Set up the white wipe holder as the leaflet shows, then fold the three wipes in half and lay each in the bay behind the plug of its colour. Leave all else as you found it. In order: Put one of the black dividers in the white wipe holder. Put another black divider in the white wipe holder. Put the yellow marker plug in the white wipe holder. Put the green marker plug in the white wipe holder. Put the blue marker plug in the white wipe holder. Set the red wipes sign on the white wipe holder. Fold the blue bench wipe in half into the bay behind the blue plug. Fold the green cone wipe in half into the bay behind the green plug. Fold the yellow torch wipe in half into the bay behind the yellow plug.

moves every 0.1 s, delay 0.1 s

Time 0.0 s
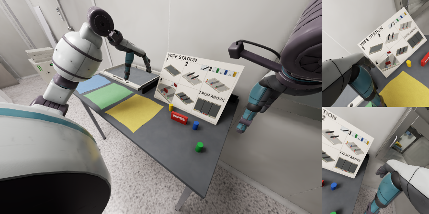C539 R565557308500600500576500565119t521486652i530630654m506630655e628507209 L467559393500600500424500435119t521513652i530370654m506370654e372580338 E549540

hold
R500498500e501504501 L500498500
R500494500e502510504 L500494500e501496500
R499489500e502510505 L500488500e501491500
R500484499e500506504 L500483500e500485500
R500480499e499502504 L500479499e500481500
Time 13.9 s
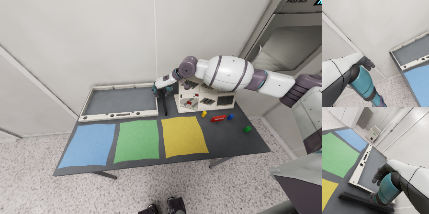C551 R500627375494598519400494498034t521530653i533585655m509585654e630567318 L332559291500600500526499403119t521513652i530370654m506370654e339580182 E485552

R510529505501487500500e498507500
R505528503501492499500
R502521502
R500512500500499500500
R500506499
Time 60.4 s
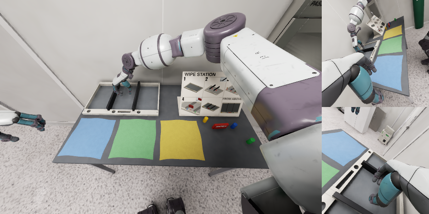C551 R437634387508600501400508499042t521526654i534589654m509589654e559533351 L347613302500600500419500441074t521490653i530395654m506395655e332538181 E485552

R553500481e552492494
R552499482499498500500e552493491
R552500482498498500500e551496489
R552499482499498501500e552497486
R552500481e550498484
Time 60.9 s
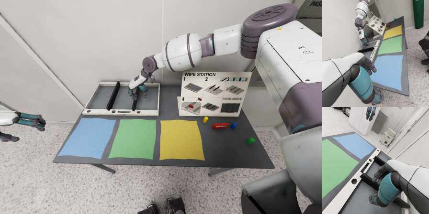C551 R465633377506600501400506495042t521526654i534589654m509589654e588529345 L347613302500600500419500441074t521490653i530395654m506395655e332538181 E485552

R552501481499499500500e548499482
R552501482499498500500e549501479
R552502482e547502477
R552503481498499500500e547503474
R552503481e546504472
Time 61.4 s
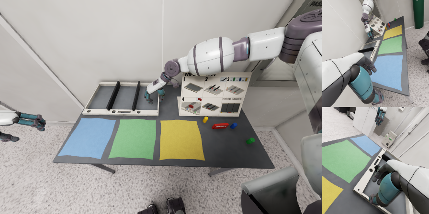C551 R493634367505600501400505493042t521526654i534589654m509589654e614530333 L347613302500600500419500441074t521490653i530395654m506395655e332538181 E485552

R552503482e544505470
R552503482498499500500e545507466
R551502483e541506465
R552504482499499500500e539507463
R552503484499499500500e540507459
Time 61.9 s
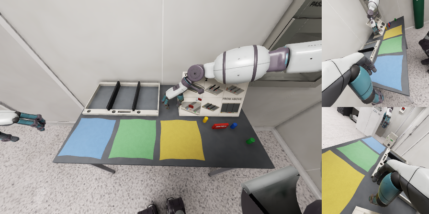C551 R521635357504600499400504492042t521526654i534589654m509589654e638533314 L347613302500600500419500441074t521490653i530395654m506395655e332538181 E485552

R553502485499499500500e537509457
R553502485499498500500e534509456
R553502486500498501500e531507455
R553502487500498501500
R551501488499498501500
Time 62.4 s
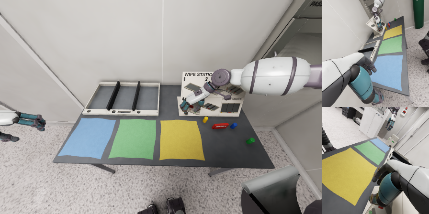C551 R550636349501600500401501489042t521526654i534589654m509589654e657537289 L347613302500600500419500441074t521490653i530395654m506395655e332538181 E485552

R548503489499498500500
R539505492500498500500
R529506495500498500500
R517506498
R507505500
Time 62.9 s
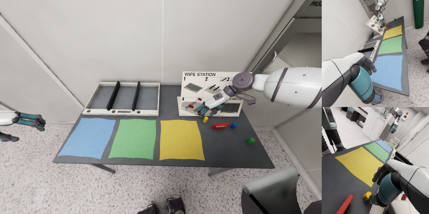C551 R570638344500600500401500485042t521526654i534589654m509589654e664541274 L347613302500600500419500441074t521490653i530395654m506395655e332538181 E485552

R502503500
hold
hold
hold
R500509501t500506500i500498501m500497501
R500519502500499500500t500507500i500497501m500496501
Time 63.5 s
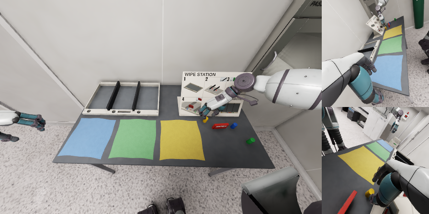C551 R572639344500600500401500485042t521527654i534589654m509589654e664541275 L347613302500600500419500441074t521490653i530395654m506395655e332538181 E485552

R500522502t500507499i500496500m500495500
R500520501t500506500i500494500m500494500
R500515500i500494500m500494500
R500510499t500503500i500495500m500495500
R500505500t500504500i500494500m500494500
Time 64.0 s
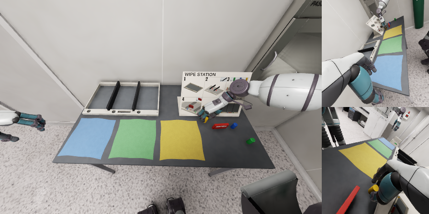C551 R572649344500600499401500484025t521536654i534581655m509581655e662541279 L347613302500600500419500441074t521490653i530395654m506395655e332538181 E485552

Rt500505500i500494500m500494500
Ri500494500m500494500
Rt500499500i500494500m500499500
Rt500499499i500494499
Rt500505498i500498499m499496498
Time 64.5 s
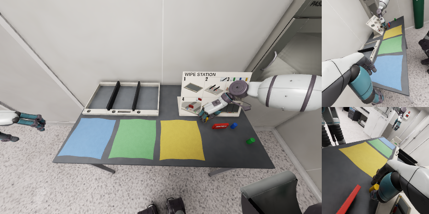C551 R572650344500600499401500484017t521537654i534574655m510577655e662542279 L347613302500600500419500441074t521490653i530395654m506395655e332538181 E485552

Rt501511498i499498499m499494498
Ri499499499
R499498500t501511498i499497499
R498492500
R496485500m500494498
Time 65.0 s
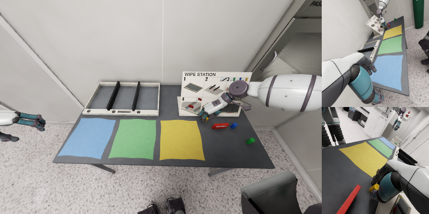C551 R571649344500600499401500484015t522539654i534574655m509576655e662541279 L347613302500600500419500441074t521490653i530395654m506395655e332538181 E485552

R486478501501501500500
R475476502
R461482503501501499500
R451491504500502499500
R446498504500502500500
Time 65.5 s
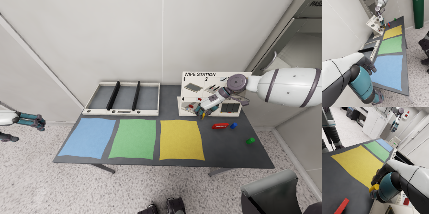C551 R558640345501600501401501486015t522539654i534574655m509576655e658540286 L347613302500600500419500441074t521490653i530395654m506395655e332538181 E485552

R446501504501502501500t501511497i499495498e477494540
R447503504501502501500t501512497m500493497
R447502504501502500500t501513496i499494498
R446502503501502500500m499492497
R446501504501502501500e465495540
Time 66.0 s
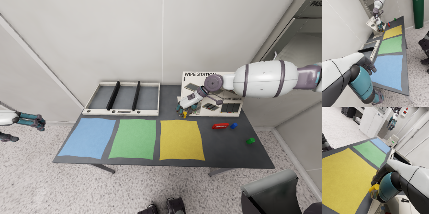C551 R529640347502600501401502490014t522540653i534573654m509576655e643538309 L347613302500600500419500441074t521490653i530395654m506395655e332538181 E485552

R446500503500502501500e463493539
R446499503500502501500e461495537
R447498503e459495535
R447495504501502501500e458495532
R446494504500502501500e457495530
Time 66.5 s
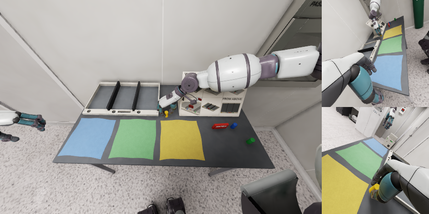C551 R503640349502600501400502493014t522540653i534573654m508575655e626535326 L347613302500600500419500441074t521490653i530395654m506395655e332538181 E485552

R447494504500502501500e455495528
R447494504500502501500e455495525
R447494504500502501500e453496523
R447494504500502502500e453496520
R447495504500502502500
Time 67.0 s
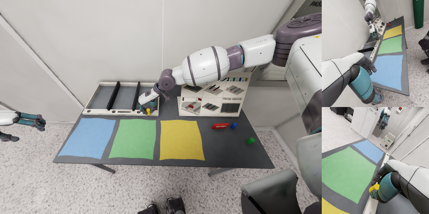C551 R471637351501600500400501497014t522540653i534573654m508575655e595532343 L347613302500600500419500441074t521490653i530395654m506395655e332538181 E485552

R447494505501502501500
R448497505501502501500e451500514
R447498505501503501500e452499511
R447499506501503501500e451502509
R447498507501503501500e451503507
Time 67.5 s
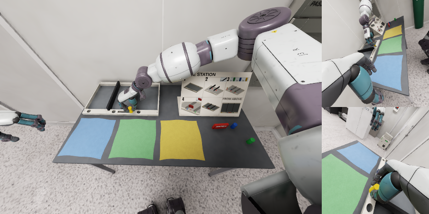C551 R442635353500600500400500501014t522540653i534573654m508575655e569533350 L347613302500600500419500441074t521490653i530395654m506395655e332538181 E485552

R448501506501503501500e451506505
R447499507502503501500e451505502
R447500507t500512497e450506500
R447500507501502500500e450508498
R447500507501503500500e451509495
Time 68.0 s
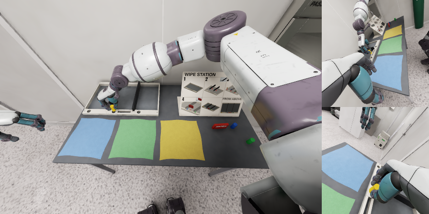C551 R413634356500600501400500506014t522540653i534573654m508575655e541536351 L347613302500600500419500441074t521490653i530395654m506395655e332538181 E485552

R447499507501503500500e451507492
R448499507e451510490
R447501507500502501500e451515488
R448502508e451518486
R450505507501502500500e456532483
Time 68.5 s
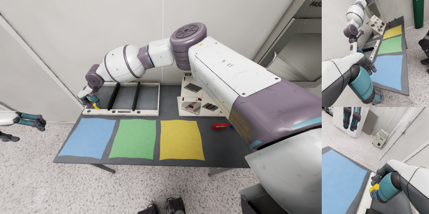C551 R386635359500600500400500510014t521540653i534573654m508575655e519542347 L347613302500600500419500441074t521490653i530395654m506395655e332538181 E485552

R456510506501502500500e462544481
R473517505e476542484
R490521503501501500500e490533489
R499516503e499523495
R501509501e502514498
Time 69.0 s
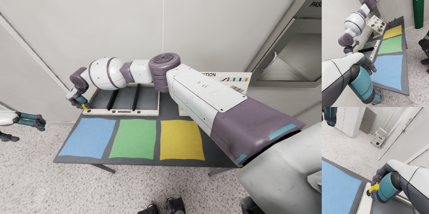C551 R368641361501600499401501512014t521540653i534573654m508575655e502561338 L347613302500600500419500441074t521490653i530395654m506395655e332538181 E485552

R501504501t499509498i499497499m500494497
hold
hold
hold
R501500500
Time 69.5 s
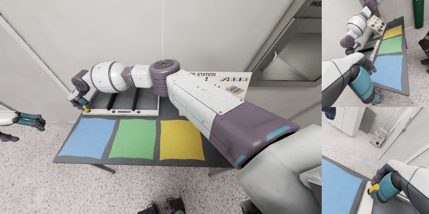C551 R368643361501600500401501512014t521539654i534573654m509575655e502564337 L347613302500600500419500441074t521490653i530395654m506395655e332538181 E485552

R501501499
R501503498501500500500e503508499
R501505498e503512498
R500506499e501512497
R500506500
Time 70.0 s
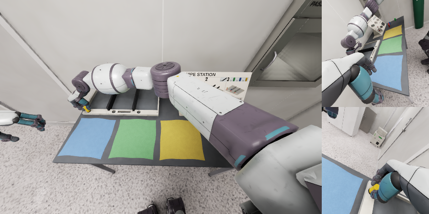C551 R368644361501600501401500512014t521539654i534573654m509575655e503568337 L347613302500600500419500441074t521490653i530395654m506395655e332538181 E485552

R500506500
R500506500
R500500500t501512497m500493497
hold
Ri499496499
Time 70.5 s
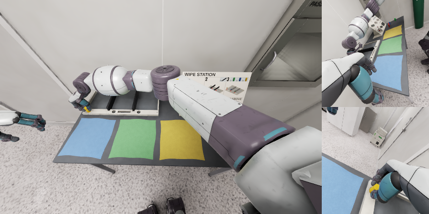C551 R368645361501600501401500512014t521539654i534573654m509575655e503569336 L347613302500600500419500441074t521490653i530395654m506395655e332538181 E485552

hold
hold
hold
R500505500t501515495i499495498m500491496
R500510500t502525491i498490496m499487494
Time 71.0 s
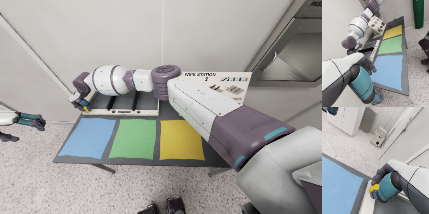C551 R368645361500600501401500512014t521540654i533573654m509575654e503569336 L347613302500600500419500441074t521490653i530395654m506395655e332538181 E485552

R500517500t504533487i498486495m499483492
R500522500t504535486i498485495m499482492
R501524501i497485494m499483493
R501523500
R501520500i497486494
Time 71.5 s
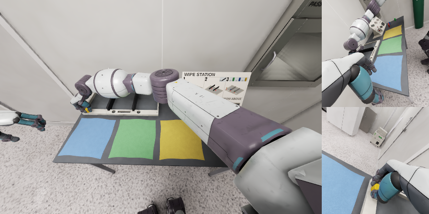C551 R367649362500600501401500512012t521541653i534571654m509575654e501572335 L346613302500600500419500441074t521490653i530395654m506395655e331538182 E485552

R501519501
R501515501
R500511501
R500508501
R501506501
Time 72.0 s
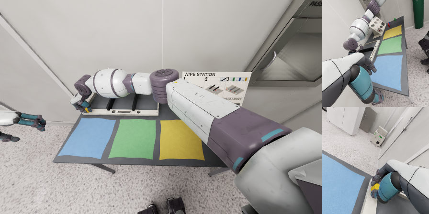C551 R367649361501600501401501512012t520541653i534571654m509575654e502572335 L347613302500600500419500441074t521490653i530395654m506395655e332538181 E485552

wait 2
R500506500
hold
Rt504526490i497489496m499486494
R500504501t501509498i499496499m500495499
R500503501t500499500i500501500m500501500
R501502501e500497501
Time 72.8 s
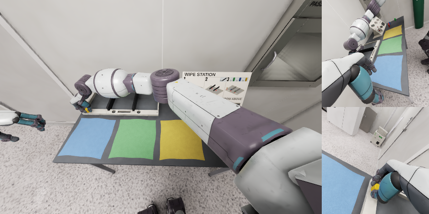C551 R367649361500600501401500512014t520539653i534572654m509576655e502572335 L347613302500600500419500441074t521490653i530395654m506395655e332538181 E485552

R501500500i500501500m500501500
R501495500t500500499i500501500m500501500
R500490500t500498500i500503500m500503500
R500482500t500493500i500508500m500506499
R502477500t501489500i500513499m500509499
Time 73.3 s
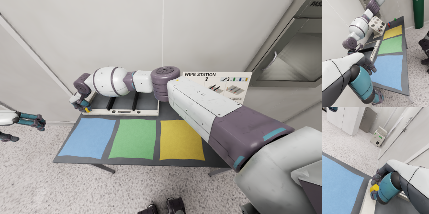C551 R368645361501600501401500512021t520537653i535576654m509580655e503569336 L347613302500600500419500441074t521490653i530395654m506395655e332538181 E485552

R513481497t501489500i499514500m500510500
R527488493t501493500i499509500m500506500e532489516
R542494491i499504501e546491520
R551497489e555494518
R555501488e557497515
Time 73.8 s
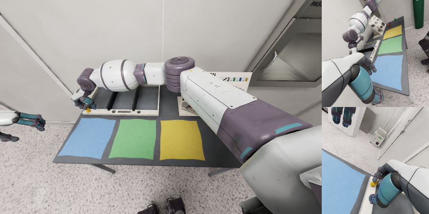C551 R384638357500600502401500512043t521526653i534590654m509589654e523564344 L347613302500600500419500441074t521490653i530395654m506395655e332538181 E485552

R555500488499500500500e556497512
R555503487e556499508
R554503487t500501500e555499505
R555502488499501499500e554498502
R555503488e554499499
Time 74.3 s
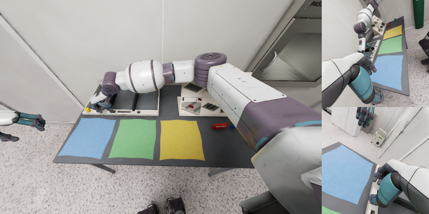C551 R414639351500600502401499513042t521527653i533590655m509589654e553563349 L347613302500600500419500441074t521490653i530395654m506395655e332538181 E485552

R555502488498501500500e554498497
R555503487e554498495
R555502488e553498492
R555500489499501499500e553496489
R555501488e553495486
